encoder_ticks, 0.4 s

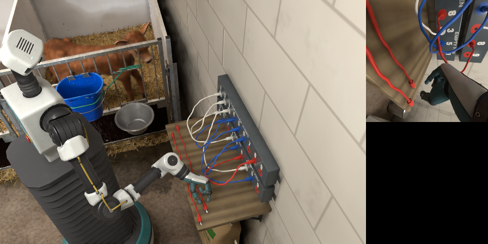R joints -11 34 102 -23 -77 22, 337 -547 58, -30 -66 -69, 91 -42 0, 10, tips 15 29 124, 15 65 125, 7 44 74, -10 40 66, -21 39 60. Torso joints 427. Base. Camera -142 -1088 1350, 40 54 -74, 76 -64 -5
1928,2434,3208,1791,1172,2302,10,15,29,124,15,65,125,7,44,74,-10,40,66,-21,39,60,427,0,0,2048

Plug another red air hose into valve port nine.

1940,2396,3148,1753,1227,2309,11,15,29,124,14,65,125,6,44,74,-10,41,66,-21,39,60,427,0,0,2048
